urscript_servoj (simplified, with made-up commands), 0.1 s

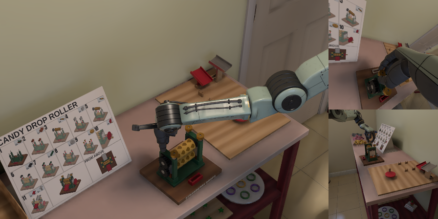R joints -51 50 38 -36 -94 100, 605 441 173, 0 1 -100, 65 -76 0, 17, tips 18 39 148, 31 75 149, 7 74 149, -13 51 67. Torso joints 829. Base. Camera -197 1321 1358, 51 -56 -66, -74 -67 0
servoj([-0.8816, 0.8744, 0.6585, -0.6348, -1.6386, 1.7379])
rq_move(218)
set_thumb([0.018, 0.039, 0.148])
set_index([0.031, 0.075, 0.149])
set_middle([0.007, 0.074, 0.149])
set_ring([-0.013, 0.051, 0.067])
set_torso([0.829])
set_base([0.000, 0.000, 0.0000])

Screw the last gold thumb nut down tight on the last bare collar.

servoj([-0.8827, 0.9027, 0.6046, -0.6302, -1.6402, 1.7706])
rq_move(215)
set_thumb([0.018, 0.038, 0.148])
set_middle([0.007, 0.075, 0.149])
set_base([0.000, 0.000, 0.0002])
